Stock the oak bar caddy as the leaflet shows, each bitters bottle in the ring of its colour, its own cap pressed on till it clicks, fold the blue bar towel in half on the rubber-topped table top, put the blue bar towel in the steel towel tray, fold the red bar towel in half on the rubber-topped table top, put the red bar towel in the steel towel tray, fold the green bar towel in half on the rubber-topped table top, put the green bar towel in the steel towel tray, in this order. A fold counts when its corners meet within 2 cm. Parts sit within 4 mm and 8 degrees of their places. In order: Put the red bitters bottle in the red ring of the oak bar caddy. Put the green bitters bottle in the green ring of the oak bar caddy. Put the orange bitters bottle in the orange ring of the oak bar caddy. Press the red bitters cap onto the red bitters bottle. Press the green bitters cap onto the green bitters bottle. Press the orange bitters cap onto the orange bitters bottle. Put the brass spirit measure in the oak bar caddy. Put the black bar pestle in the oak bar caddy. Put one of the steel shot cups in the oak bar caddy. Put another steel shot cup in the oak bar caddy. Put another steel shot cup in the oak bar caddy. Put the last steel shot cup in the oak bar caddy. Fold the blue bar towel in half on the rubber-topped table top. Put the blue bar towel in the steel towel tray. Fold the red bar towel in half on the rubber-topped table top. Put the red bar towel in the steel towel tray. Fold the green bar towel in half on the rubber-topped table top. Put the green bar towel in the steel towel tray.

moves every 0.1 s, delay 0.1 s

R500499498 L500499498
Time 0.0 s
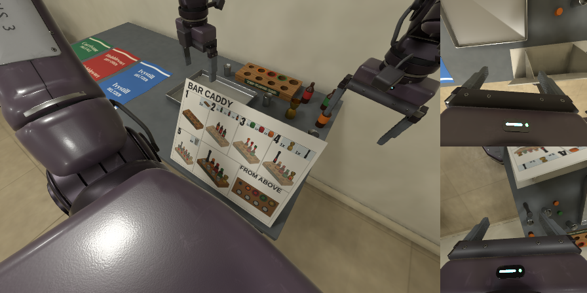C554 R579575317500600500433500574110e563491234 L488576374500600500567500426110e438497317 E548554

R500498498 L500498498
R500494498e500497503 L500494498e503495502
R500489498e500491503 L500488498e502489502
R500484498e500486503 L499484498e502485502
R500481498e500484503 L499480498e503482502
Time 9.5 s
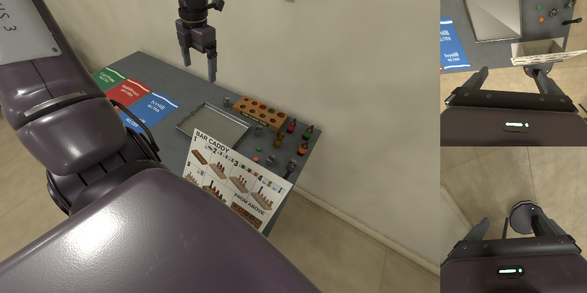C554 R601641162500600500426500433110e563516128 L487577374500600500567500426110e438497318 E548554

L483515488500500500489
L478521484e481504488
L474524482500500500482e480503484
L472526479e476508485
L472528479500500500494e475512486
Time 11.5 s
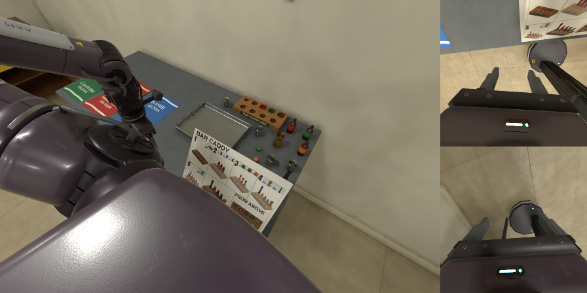C554 R601641162500600500426500433110e564516128 L442623342500600500567500426063e410507292 E548554

B500498501
B501490504
B502479509
B503469514
B505460517
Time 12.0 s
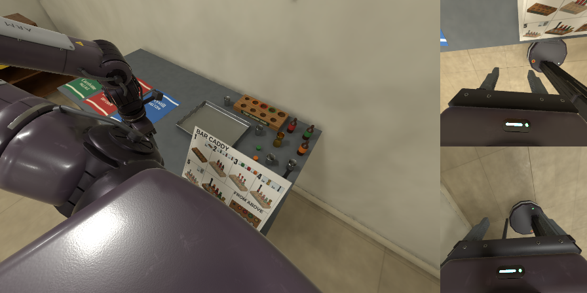C554 R602640161501600499426500433110e564516127 L443623341501600499567499426063e411507292 E548554

B506452520
B506447523
L500500500 B506444524
B507443525
B507444525
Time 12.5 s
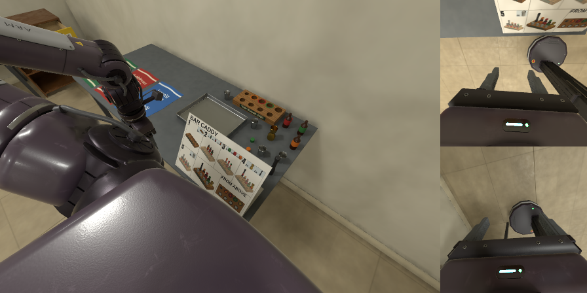C554 R601641162500600500426500433110e560516130 L442623342500600500567500426063e408507295 E548554

B507447523
B506451521
B505457518
B503466515
B502476511
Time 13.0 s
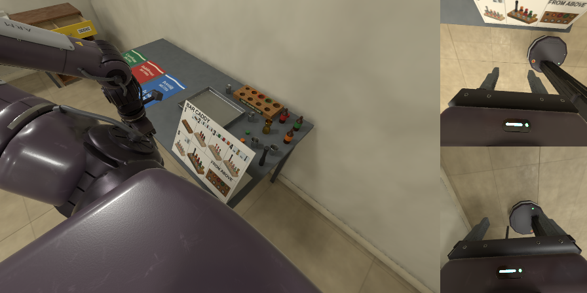C554 R601641162500600500426500433110e561516130 L442622342500600500567500426063e408507295 E548554

B501486506
B502495502
L497501502500500500500 B508495500
B517490499
B527482499
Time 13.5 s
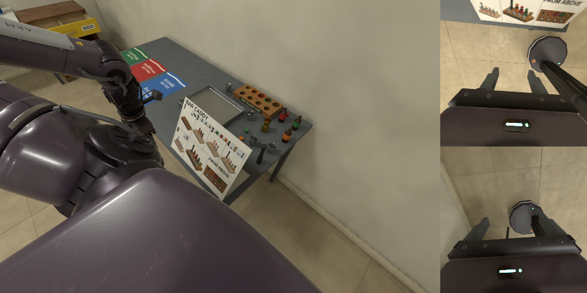C554 R602640162501600500426500433110e565516128 L443623342501600500567500426063e411507292 E548554

B536476500
L509498498 B544470500
B549467499
B552466499
B553465499
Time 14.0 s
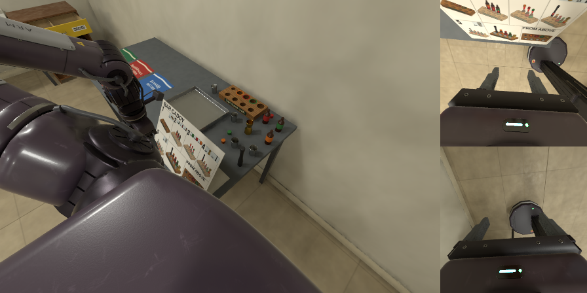C554 R601641162500600500426500433110e560516128 L442623342500600500567500426063e406507292 E548554

B552465499
B550467499
B545471499
B538475499
B530480500
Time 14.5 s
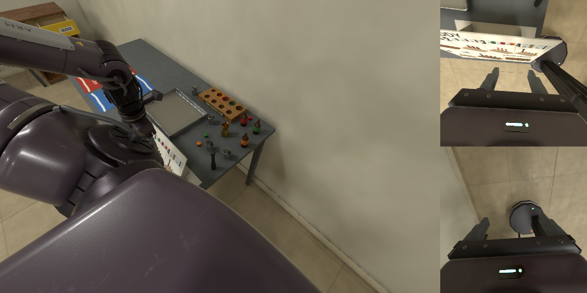C554 R600641162500600500426500433110e560516128 L442623341499600500567500426063e406507291 E548554

B522486500
B511493500
B504498500
B505502500
B512504500
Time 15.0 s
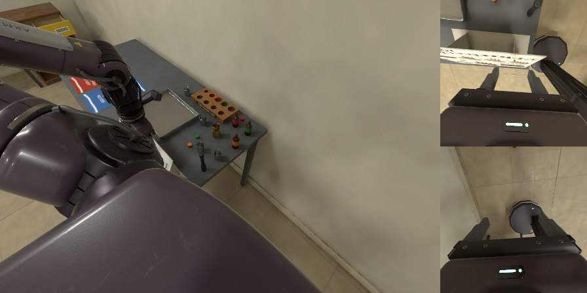C554 R600641162500600500426500433110e562515128 L441623341500600500567500426063e409507291 E548554

B520505500
B527507500
B533509500
B538510500
B542511500
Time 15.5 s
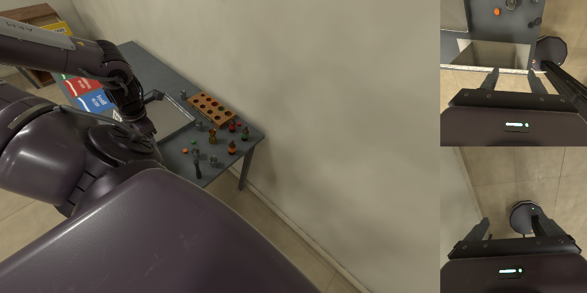C554 R601641162500600500426500433110e563516127 L442623342500600500567500426063e408507291 E548554

B546513500
B550514500
B554514500
B557515500
B559516500
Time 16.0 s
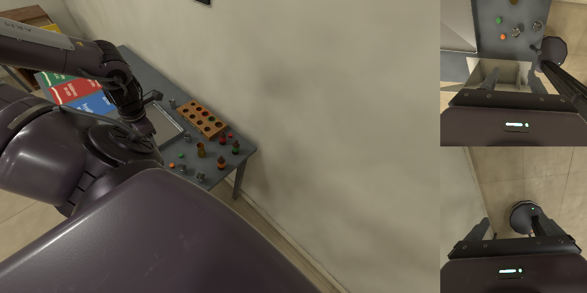C554 R601640162500600500426500433110e563516126 L442623342500600500567500426063e409507290 E548554

B560516500
B560516501
B560517501
B559516500
B557515500
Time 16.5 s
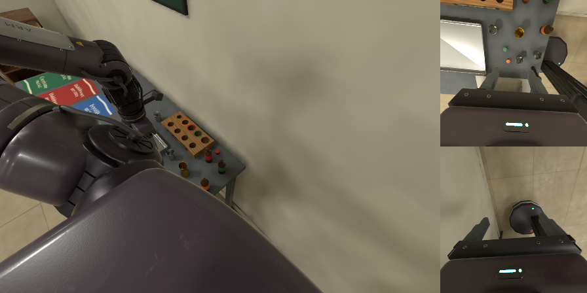C554 R601641162500600500426500433110e562516125 L442623342500600500567500426063e408507289 E548554

B554515500
B551514500
B548513500
B543512500
B538510500
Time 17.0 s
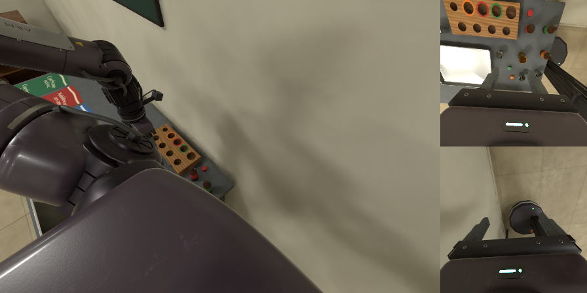C554 R601640162500600500426500433110e562516126 L442623341500600500567500426063e408507289 E548554

B532509500
B527507500
B520505500
B514504500
B507502500
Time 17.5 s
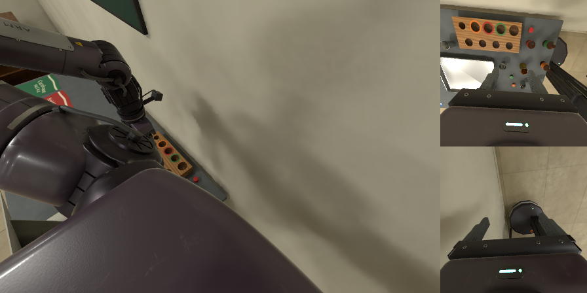C554 R601640161500600500426500433110e562516127 L442623341500600500567500426063e409507290 E548554

hold
hold
hold
hold
hold
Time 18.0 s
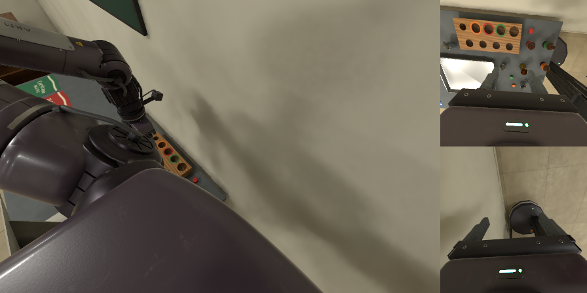C554 R601641162500600500426500433110e564516129 L442623342500600500567500426063e410507292 E548554

hold
hold
hold
hold
L501502498
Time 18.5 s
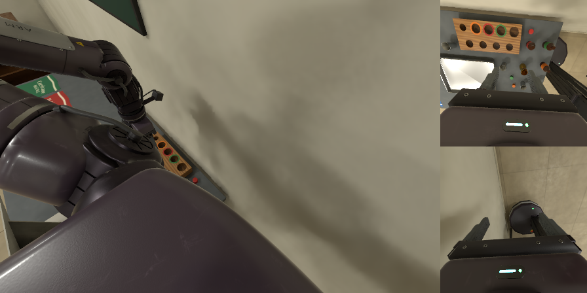C554 R601641162500600500426500433110e564516128 L442623342500600500567500426063e410507292 E548554

L504506497500500500497
L508512494
L513518492
L517524489
L520529487
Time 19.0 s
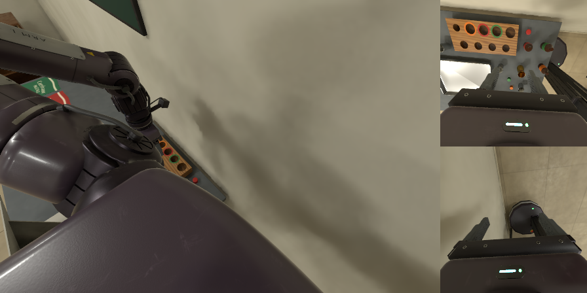C554 R601641162500600500426500433110e564516128 L447629339500600500567500426060e409510296 E548554

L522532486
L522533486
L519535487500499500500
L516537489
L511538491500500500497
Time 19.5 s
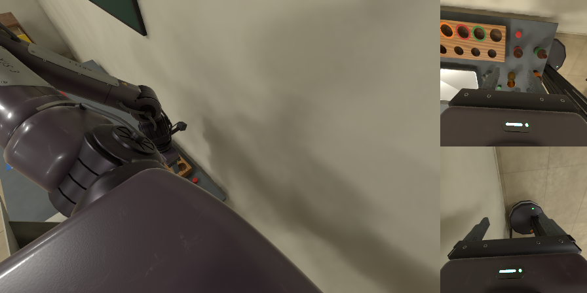C554 R601641162500600500426500433110e564516128 L458648332500600500568500427060e410522313 E548554

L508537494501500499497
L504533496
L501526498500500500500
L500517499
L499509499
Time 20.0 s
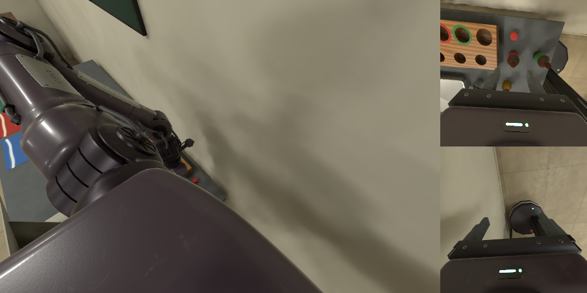C554 R601640162500600500426500433110e564516128 L461666329500600500568500427057e414537325 E548554

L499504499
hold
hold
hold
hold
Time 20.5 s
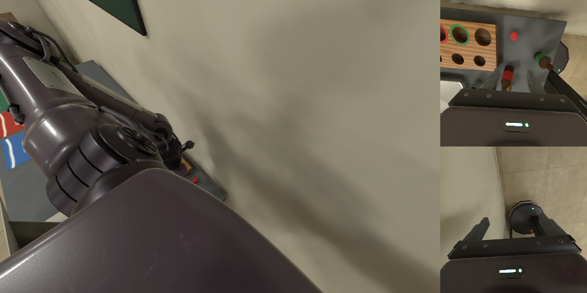C554 R601641162500600500426500433110e564516128 L461668329500600500568500427057e415539326 E548554

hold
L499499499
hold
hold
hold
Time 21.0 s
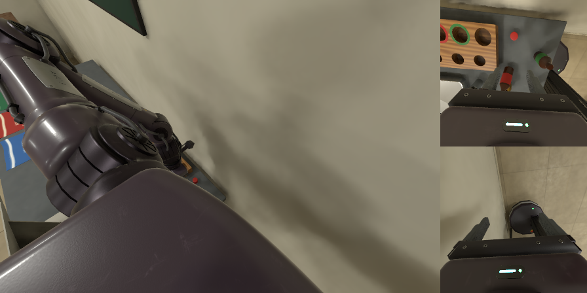C554 R601641162500600500426500433110e564516128 L461668329500600500568500427057e415539326 E548554

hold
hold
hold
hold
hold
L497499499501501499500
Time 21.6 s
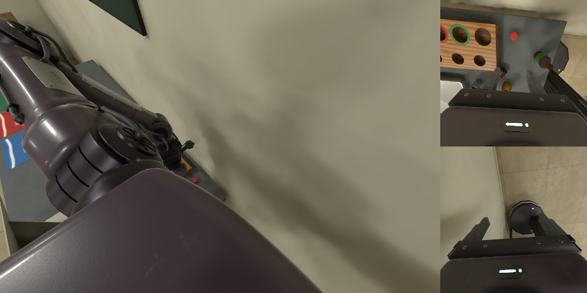C554 R601641162500600500426500433110e564516128 L461668329500600500568500427057e415539326 E548554

L493499499501503497500
L488500498502506495500
L484500497503509493497
L480500496504511492500
L478500497504512491500
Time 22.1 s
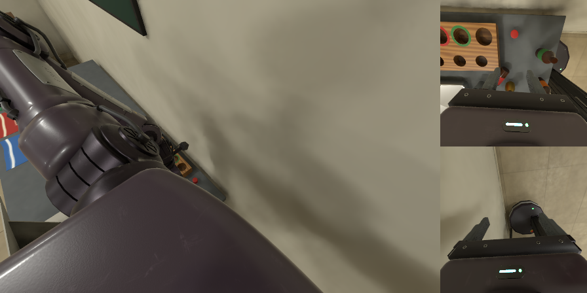C554 R601641162500600500426500433110e564516128 L457668328507600502561498421057e414533323 E548554

L477500497504513490500
L477499497505513490500
L477499497505512491496
L478499496504512491494e498499496
L478499496504512491500e498502498
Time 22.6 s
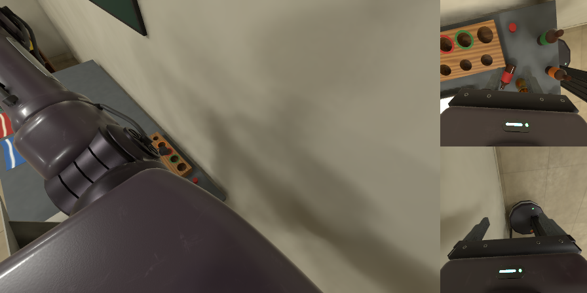C554 R601641162500600500426500433110e564516128 L445668327525597507540496408050e414526320 E548554

L478500496505513490500
L480501496505513490500
L483501497504512491500
L482504497503509494500
L480508496502506496497
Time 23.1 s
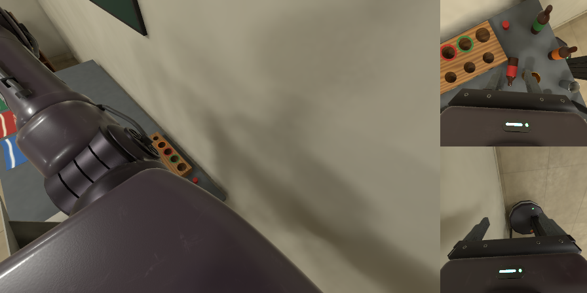C554 R601640162500600500426500433110e564516128 L434668325543590506516499401048e414530321 E548554

L481512497501503498497
L483514497500500499497
L488512498
L493507499
L497503499
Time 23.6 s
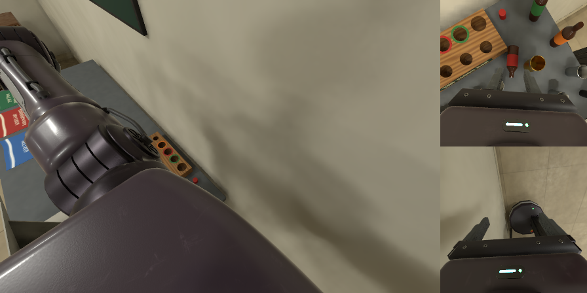C554 R601640162500600500426500433110e564516128 L424674324547588505511500401045e414540325 E548554

hold
hold
hold
hold
L501501500
L501503500e503504504
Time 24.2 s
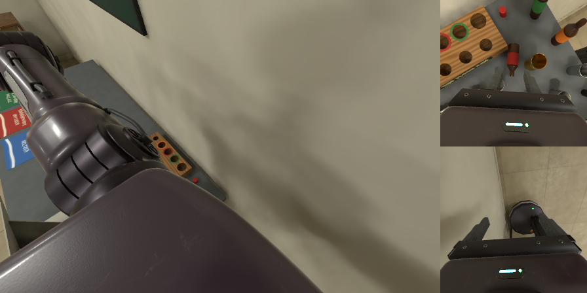C554 R601640162500600500426500433110e564516128 L423675324547588505511500401045e414541325 E548554

L502505500e505507507
L502507499
L503510500
L505512501
L505513500501500501500
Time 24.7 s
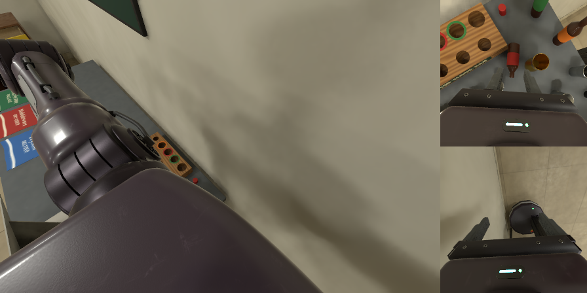C554 R601641162500600500426500433110e564516128 L425679324547588505511500401045e415546328 E548554

L504513500
L504513500
L504513501
L504514500
L505514500
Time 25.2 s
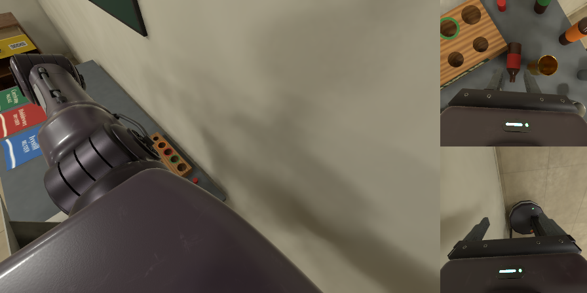C554 R601641162500600500426500433110e564516128 L427686325547588506511501401045e417553329 E548554

L505513500
L505512501
L506512500
L506512500
L505510500
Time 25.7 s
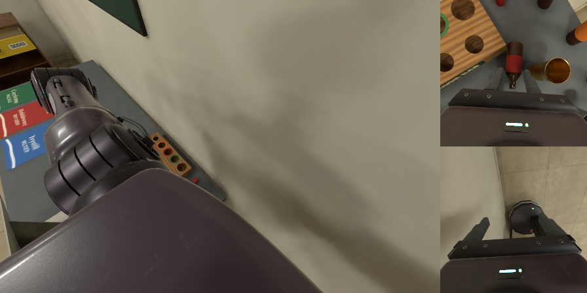C554 R601641162500600500426500433110e564516128 L430694325547588506511500401045e419561330 E548554

L504508500
L502505500
L502503500
hold
hold
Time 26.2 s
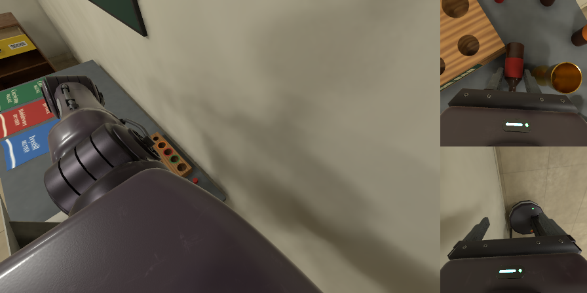C554 R601641162500600500426500433110e564516128 L432698325547588506511500401045e420565330 E548554

L499500499500500500494
hold
L500499499500500500494
hold
L500500500500500500494
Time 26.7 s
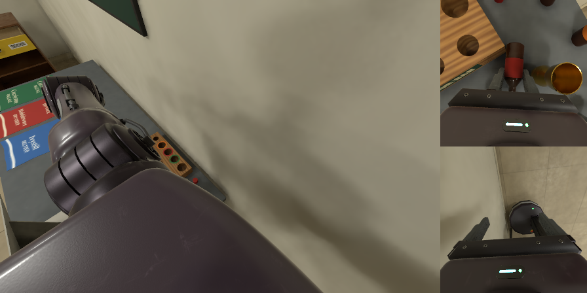C554 R601641162500600500426500433110e564516128 L432698325546588506511500401039e420565330 E548554

hold
hold
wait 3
L500499500500500500494
hold
hold
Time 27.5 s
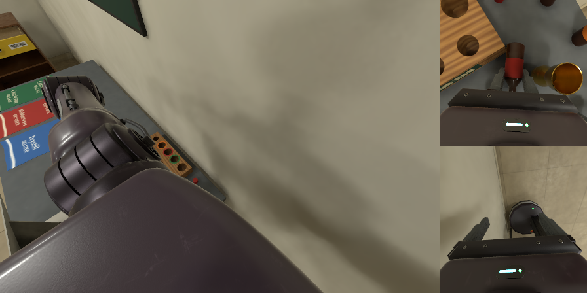C554 R601641162500600500426500433110e564516128 L432698325546588505511500401037e420565330 E548554

hold
L500497499
L499495499
L499491499
L499487499
L498482499
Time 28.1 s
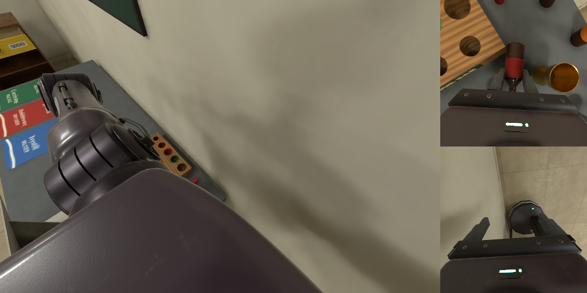C554 R601641162500600500426500433110e564516128 L432696325546588505511500401037e419563330 E548554

L498477499
L498473499
L498470499
L498467499
L499467500
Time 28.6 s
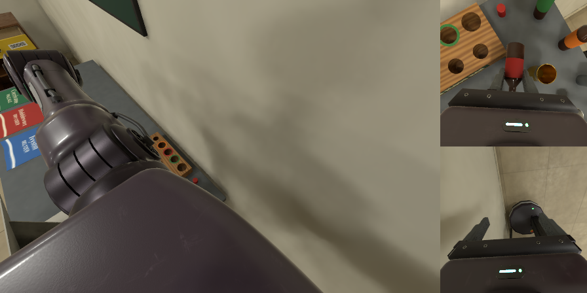C554 R601641162500600500426500433110e564516128 L431683325546589505511500401037e416548328 E548554

L500471505501501500500
L501477509502503502500
L501487509506506505500
L500495508509510508500
L499497507510511509500
